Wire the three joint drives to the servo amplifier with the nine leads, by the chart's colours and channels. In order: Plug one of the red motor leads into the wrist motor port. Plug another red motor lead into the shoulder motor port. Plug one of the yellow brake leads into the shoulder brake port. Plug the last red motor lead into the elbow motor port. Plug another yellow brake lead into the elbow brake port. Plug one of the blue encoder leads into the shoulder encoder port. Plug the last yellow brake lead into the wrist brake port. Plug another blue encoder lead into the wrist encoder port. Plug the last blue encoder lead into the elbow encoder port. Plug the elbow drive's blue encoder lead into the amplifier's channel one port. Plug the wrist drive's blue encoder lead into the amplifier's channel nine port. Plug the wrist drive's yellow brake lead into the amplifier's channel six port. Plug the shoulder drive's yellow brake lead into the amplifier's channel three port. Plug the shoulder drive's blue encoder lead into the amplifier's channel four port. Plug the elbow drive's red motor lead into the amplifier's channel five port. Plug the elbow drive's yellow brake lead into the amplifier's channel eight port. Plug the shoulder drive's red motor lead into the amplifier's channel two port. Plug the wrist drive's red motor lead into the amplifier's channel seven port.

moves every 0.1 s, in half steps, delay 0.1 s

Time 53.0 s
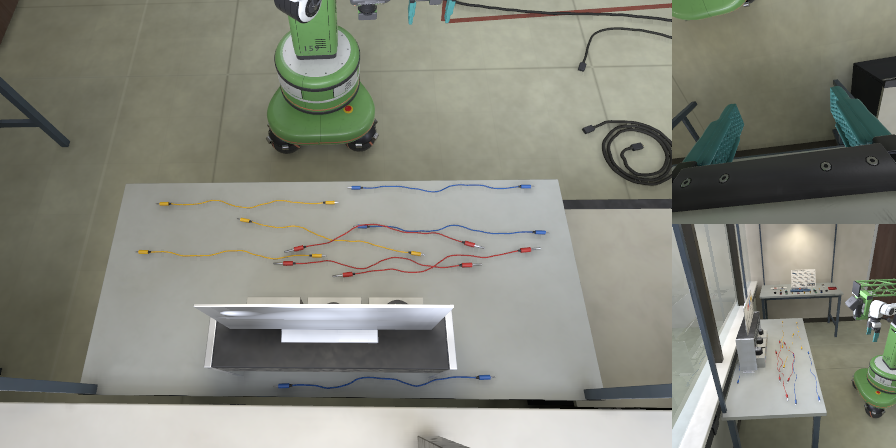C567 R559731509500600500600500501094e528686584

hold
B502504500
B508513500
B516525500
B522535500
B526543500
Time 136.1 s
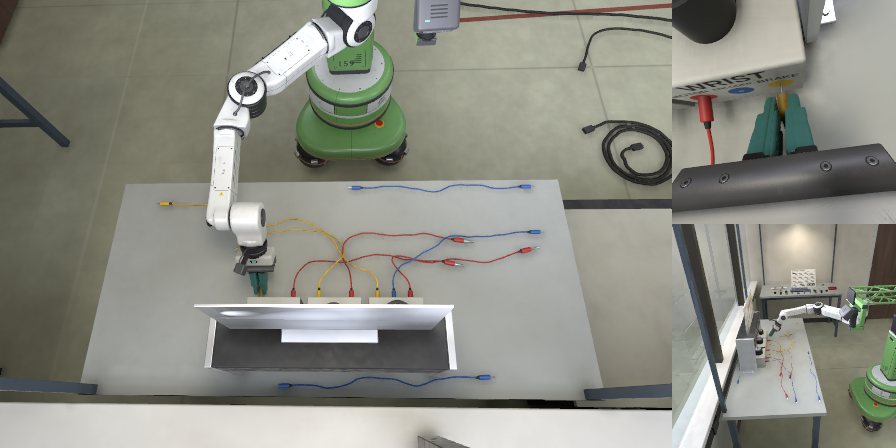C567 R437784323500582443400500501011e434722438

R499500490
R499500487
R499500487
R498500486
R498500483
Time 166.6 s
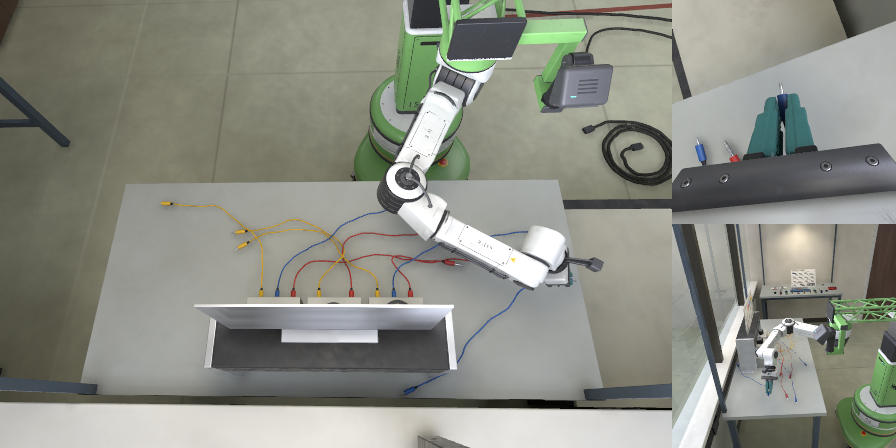C567 R637772325556582486476500403010e528715364

R521444506500554500500e542380508
R530430503500554500500e552406505
R541416501503552500500e558440496
R551408500501550501500e563468487
R552410499500542500500e565492480
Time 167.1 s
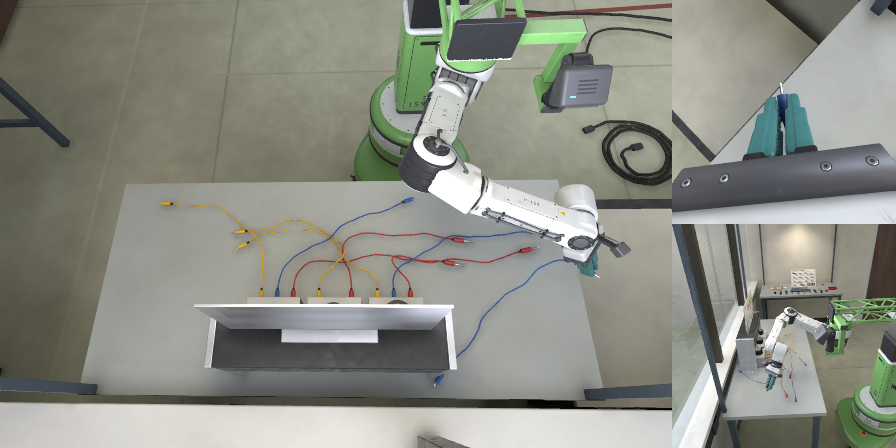C567 R645754326543582462434500425010e539690365

R548418497500534500500e561506478
R537438497500524500500e549512480
R526458499500516500500e538512485
R511478501e520508493
hold
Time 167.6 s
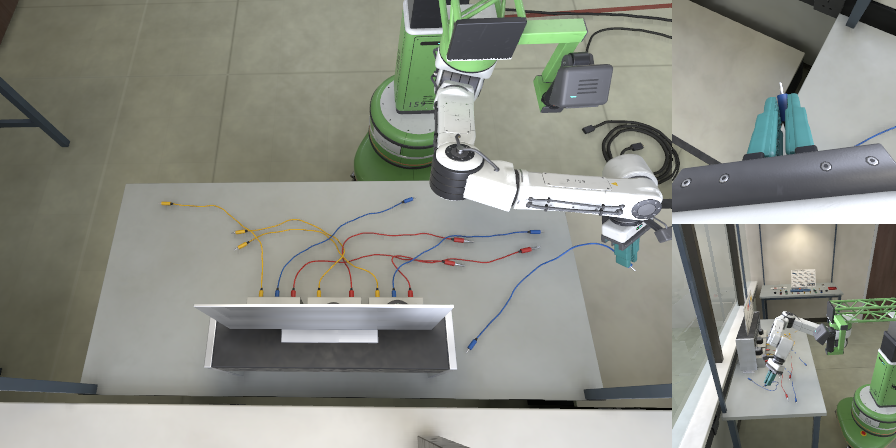C567 R655737326533582453418500443010e553691360

hold
hold
R500500500
B495501500
B483501500
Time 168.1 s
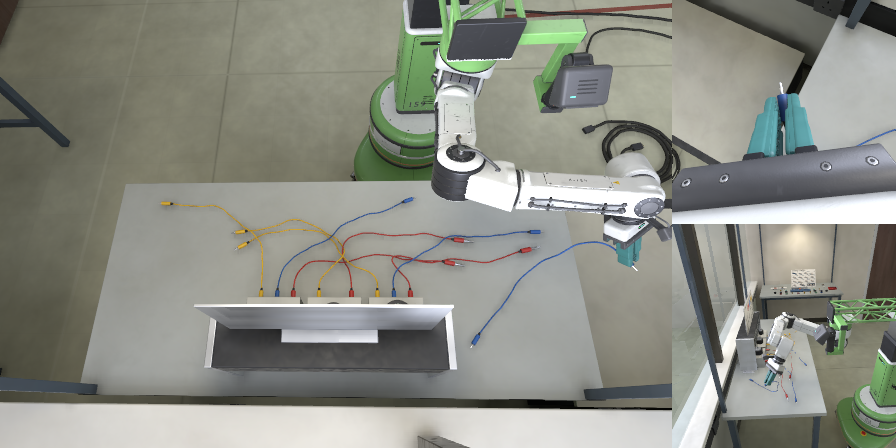C567 R655737326533582453418500443010e554691360

B468500500
B457500500
B449501500
B444501501
B442500501
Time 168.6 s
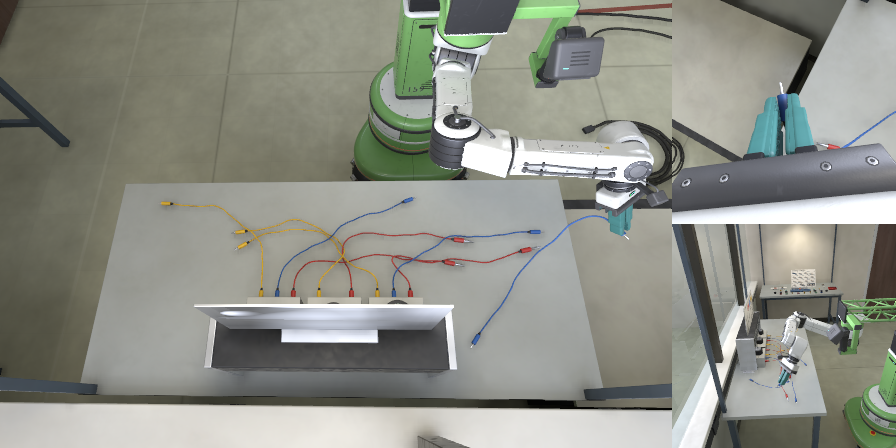C567 R656737348533582453418500443010e554691379

B445500500
B453501500
R501500499500502500500 B463501500
B476500500
R499500499500500500500 B490499500
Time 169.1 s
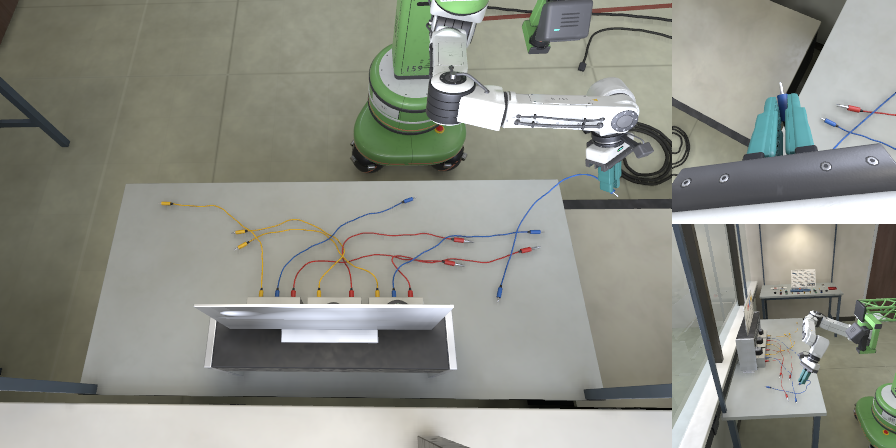C567 R657737373532582452417500444010e555691406

B500492500
B505479500
B508467500
B511457500
B514449500
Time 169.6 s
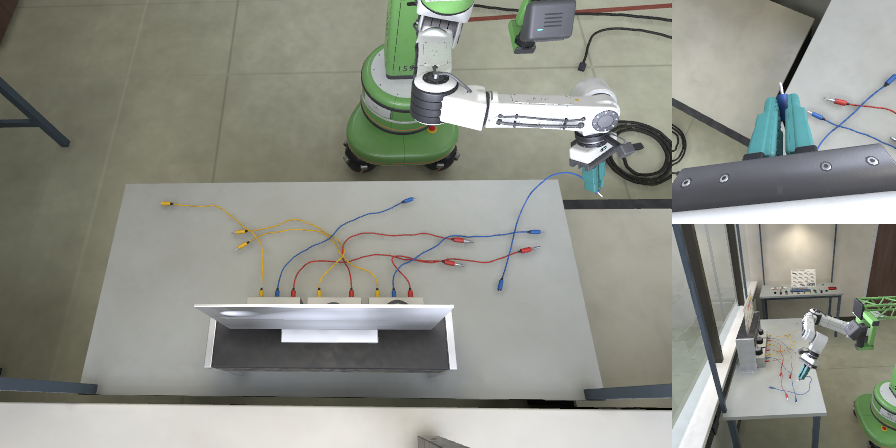C567 R645737372532582453417500444010e546691406

R499498501 B515444500
B515444500
B514447500
B512452499
B509461499
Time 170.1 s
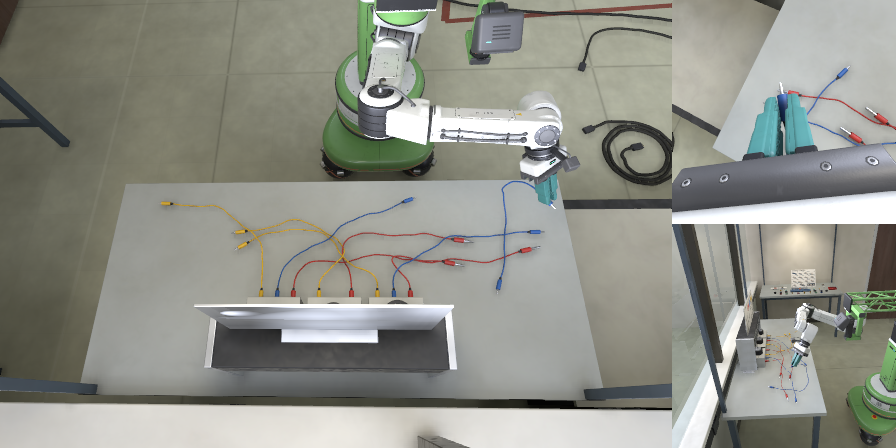C567 R616737364533582453418500443010e517691399

B507474500
B504487500
hold
hold
hold
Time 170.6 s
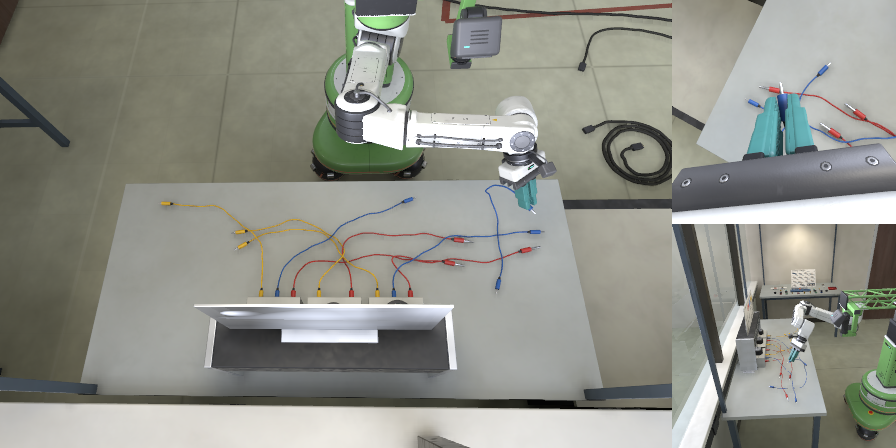C567 R606737362533582453417500444010e504691396

hold
hold
B500500500
hold
R500498500
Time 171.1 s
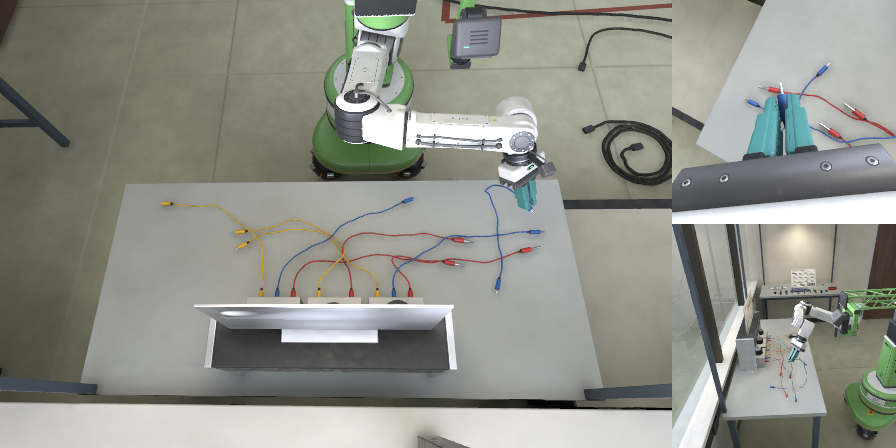C567 R606737362532582453417500444010e504691396

R499478501
R492456499
R459456493500506500500e468502507
R419472487500514500500e439520509
R392492481500516500500e417516520
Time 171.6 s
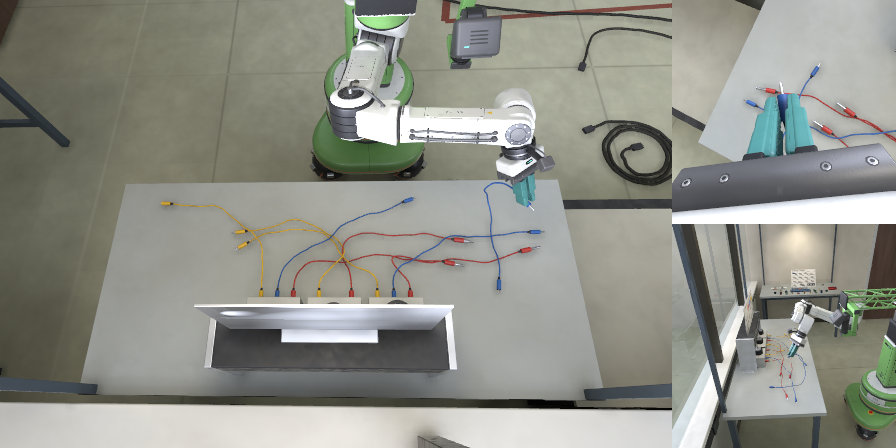C567 R600730361531582452416500446010e502690397

R386506480500516500500
R384516480501518501500
R384520480501518501500
R385524482500518500500
R386528480500518500500
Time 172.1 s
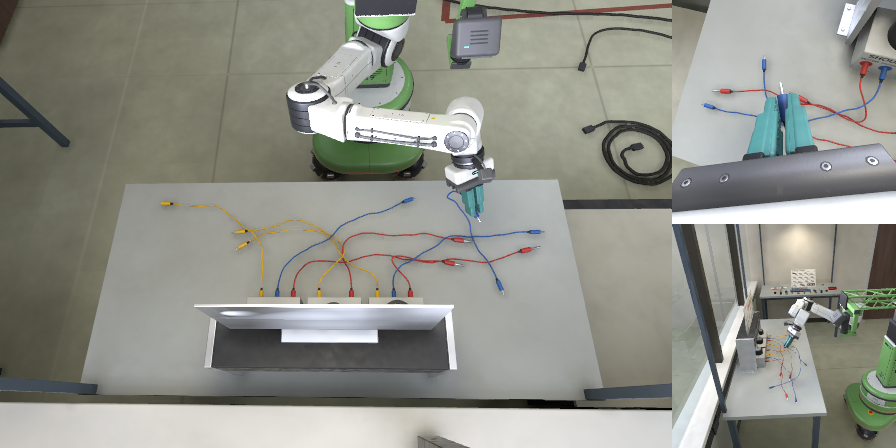C567 R569732355523582447408500460010e478693405

R389534481500516500500
R391540482501516501500
R392546484501516501500
R395550484500516500500
R398554484500516500500
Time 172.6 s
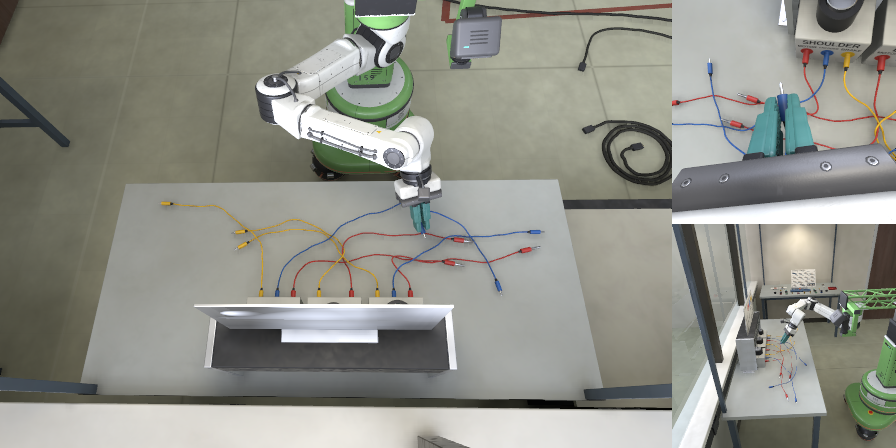C567 R540743350515582445403500474010e459701417

R399558483500516500500
R402564483499514501500
R403566484500514500500
R405566486500514500500
R405568486500514500500
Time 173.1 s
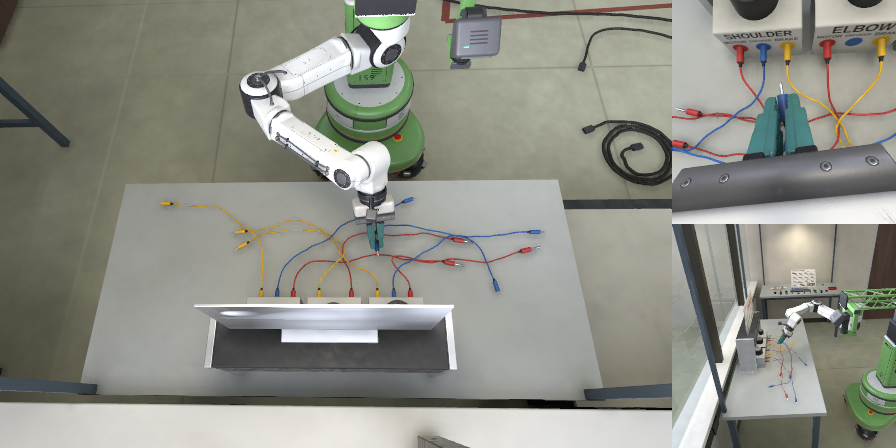C567 R513760345507582443401500488010e446712430

R406570484501514501500
R409568482500514500500
R425564467499512501500
R445560453499508501500
R470546451
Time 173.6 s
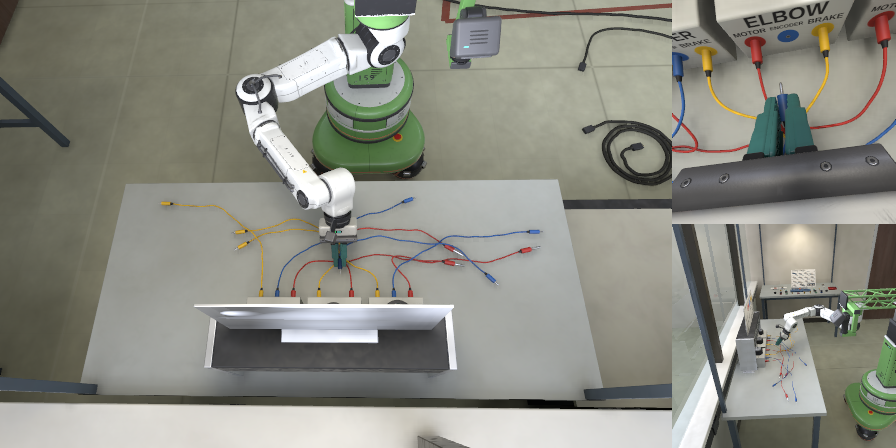C567 R490778338500582443400500500010e440724438

R488528460500502500500
R499514474
hold
hold
hold
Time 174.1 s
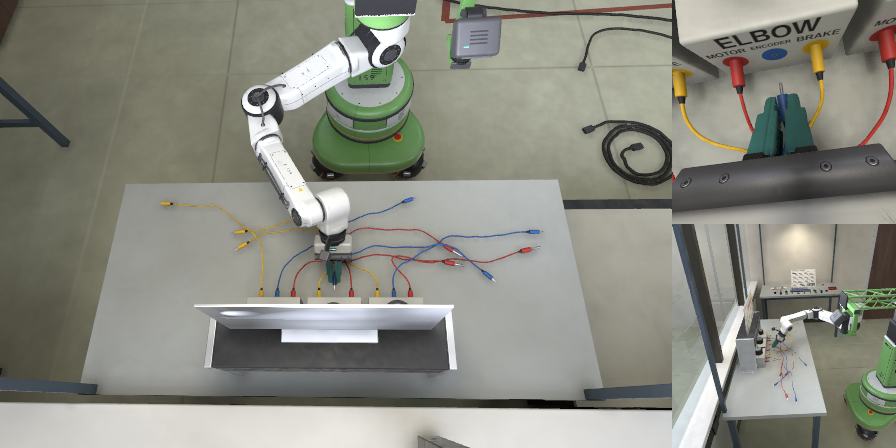C567 R488784331499582443400500501010e443729433

hold
hold
hold
hold
R500498497
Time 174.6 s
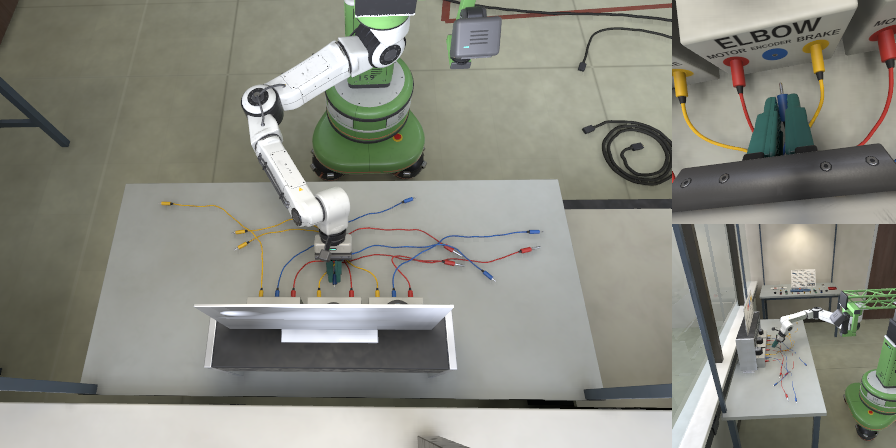C567 R488784331499582443400500501010e443729433

R499498493
R501500489
R501500489
R501500489
R501498489
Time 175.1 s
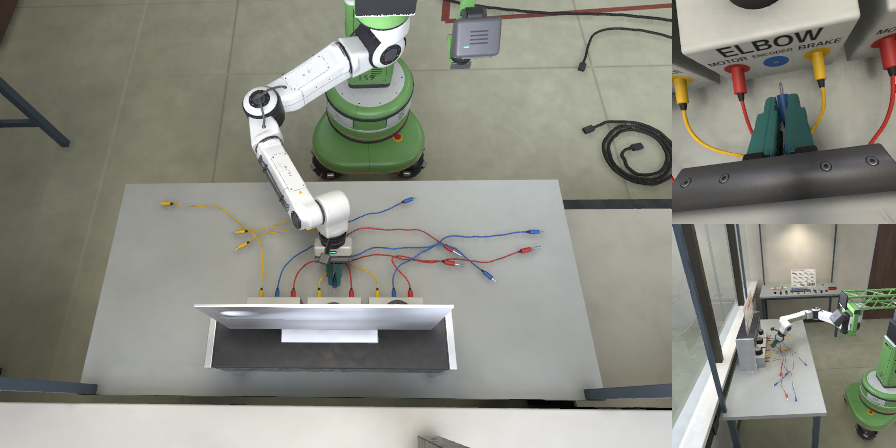C567 R488784328499582443400500501010e444729432

R501500489
R501500489
R499500490500502500500
R499498490
R501498489
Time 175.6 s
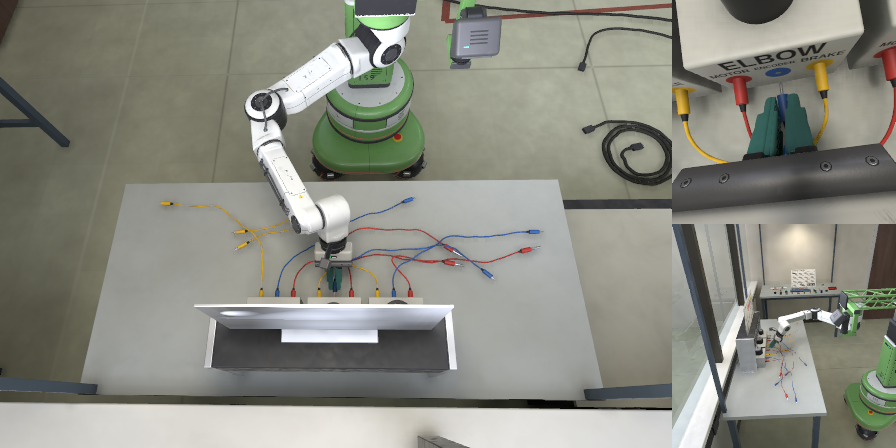C567 R488784325499582443400500502010e445729430

R501498489
R499500487
R498500489
R501500492
R499498493
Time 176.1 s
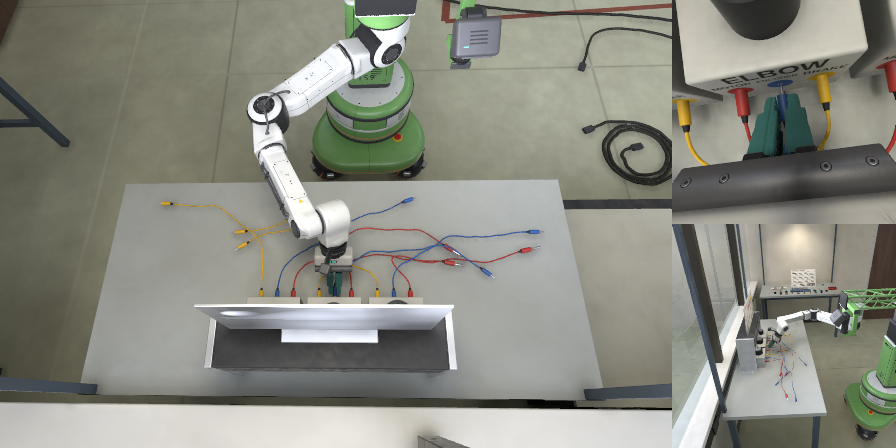C567 R488784322499582443400500502010e447730427

R498498491
R499498490
R498498489
R499498487
R498498486
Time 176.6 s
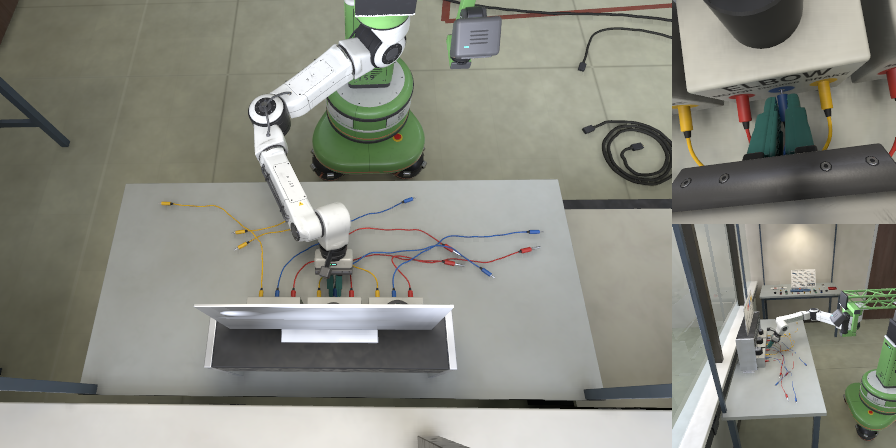C567 R488784321499583444400500502010e448730426

R498498483496500501500
hold
hold
R499498496
R499498501
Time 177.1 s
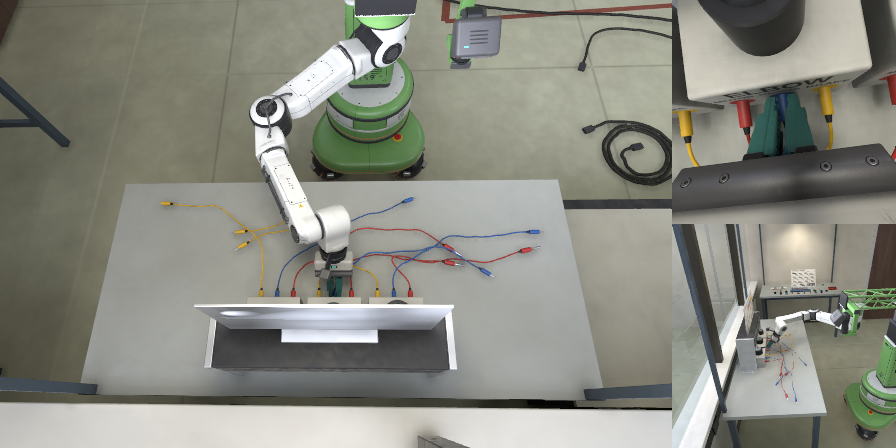C567 R488784319499582443400500502010e449730425

hold
R500498503
hold
hold
R499498501500500500514
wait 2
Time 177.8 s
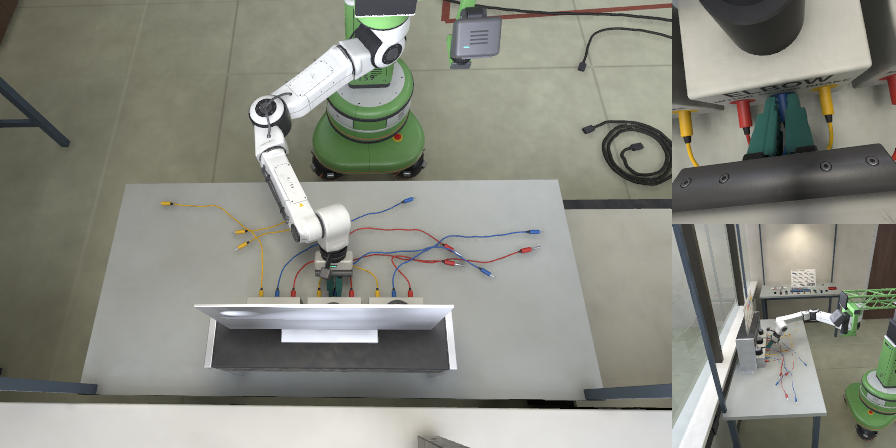C567 R488784319499582442400500501010e448730425

hold
hold
hold
R502488509
R504468523
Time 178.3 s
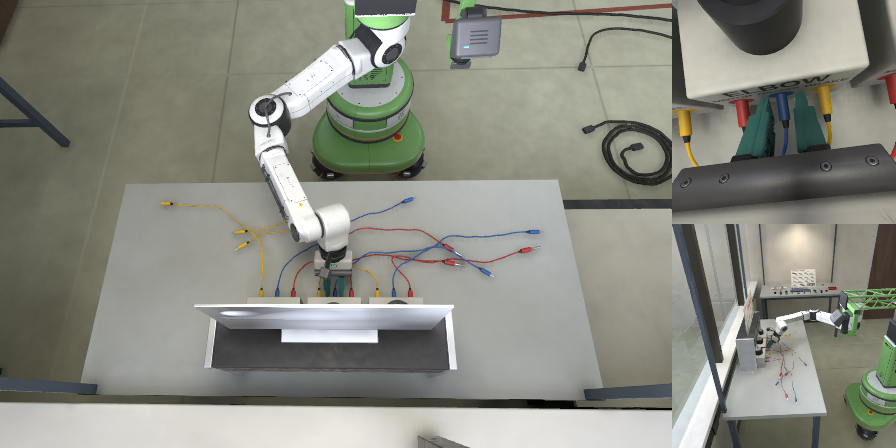C567 R488784320499582442400500502024e448730426

R525458534500494500500
R563462538501482499500
R594474534501472499500
R610488528500466500500
R619498523500464500500
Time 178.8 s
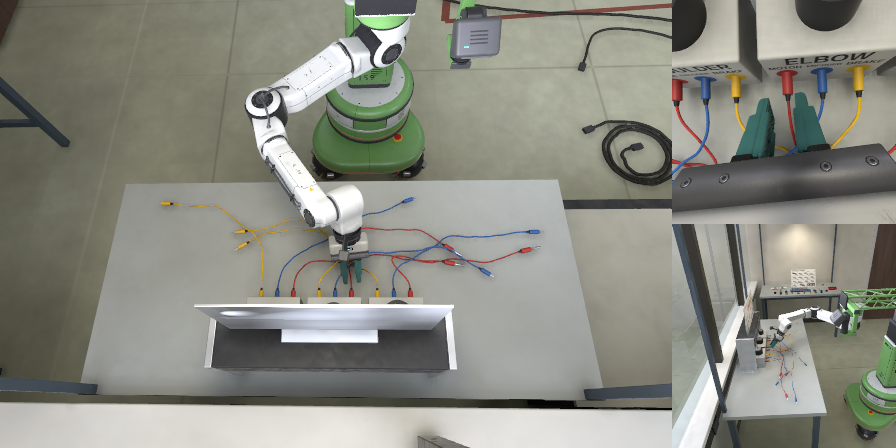C567 R502775328508582443401500487024e446725427

R621500521500464500500
R619500520500466500500
R619500520500466500500
R621500521500464500500
R619500523500464500500
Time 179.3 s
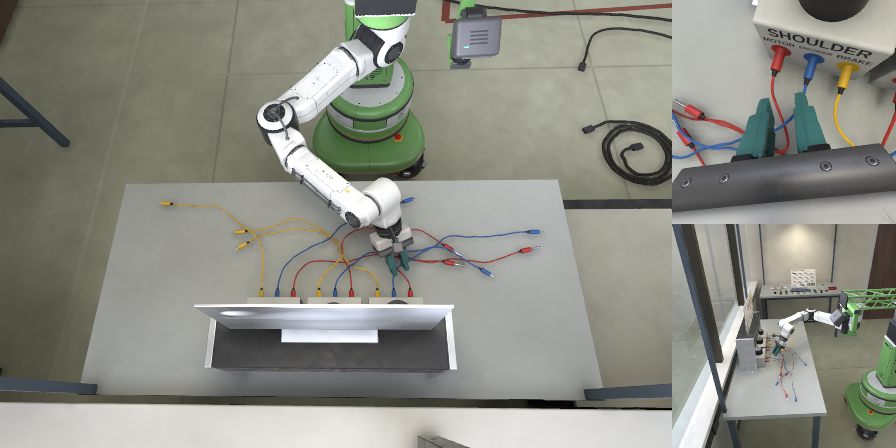C567 R534775334525582448410500456024e454726418

R616500523500464500500
R616500523500464500500
R618500521501466499500
R619500523501466499500
R609510521500468500500
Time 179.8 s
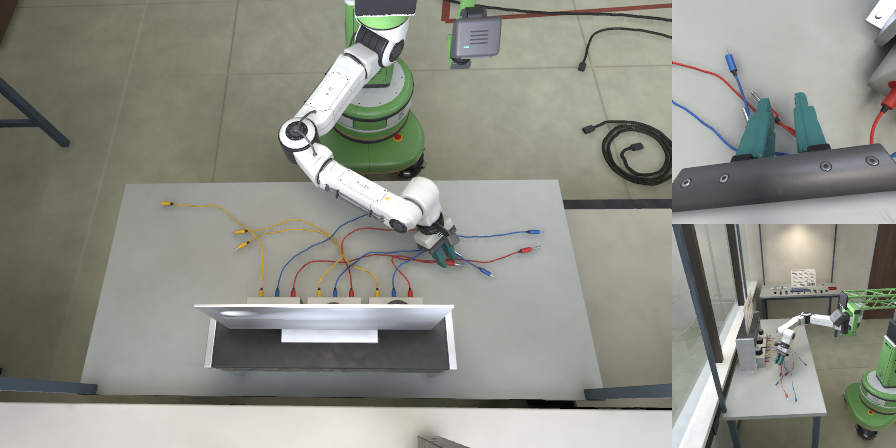C567 R566776340540582460430500429024e468728406

R594526516499472499500
R568538507499482499500
R538540501500490500500
R517528498
R504512499
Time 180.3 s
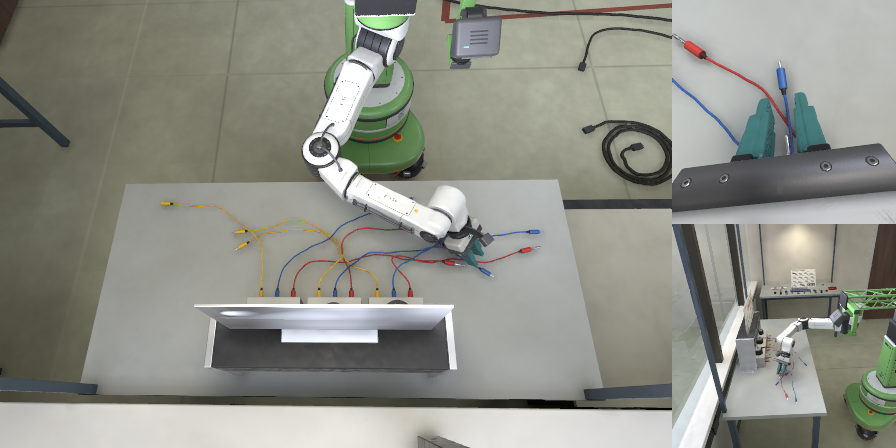C567 R585784343547582468444500417024e482734398

hold
hold
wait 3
R499498501
hold
hold
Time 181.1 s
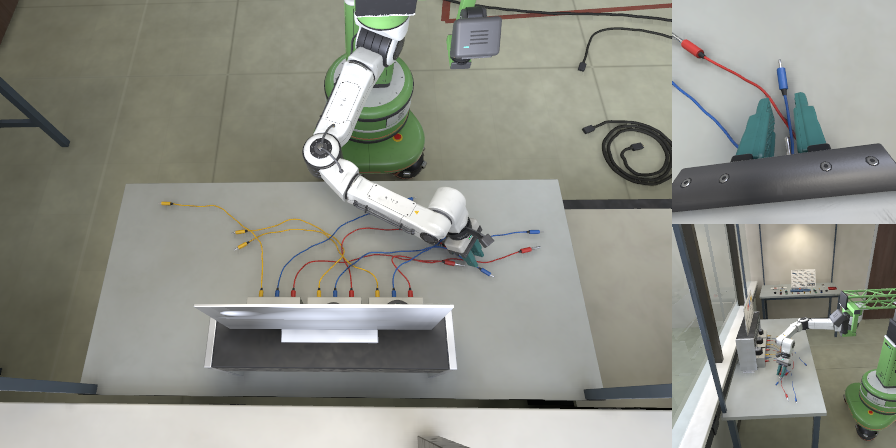C567 R585784343547582468444500417024e483734398

hold
R510502491500500500497
R525506480
R538514474500502500500
R539520471
R527530479
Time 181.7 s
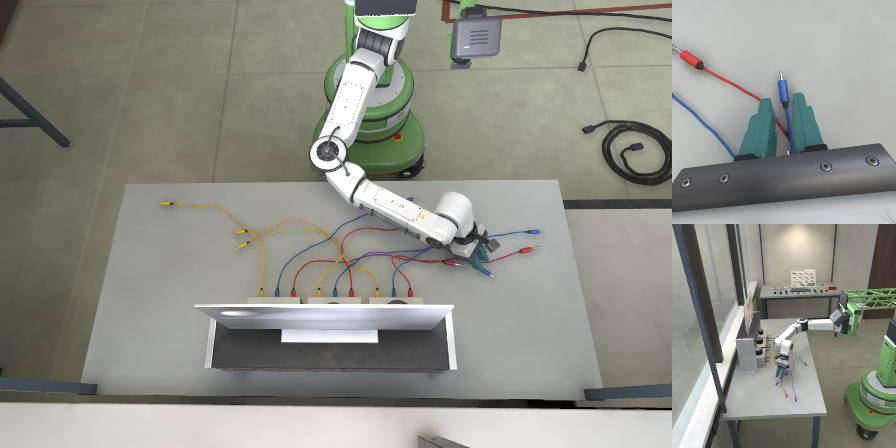C567 R590786340547582468443500418021e488735396

R510534491
R501530499
R500520500
hold
R501502501
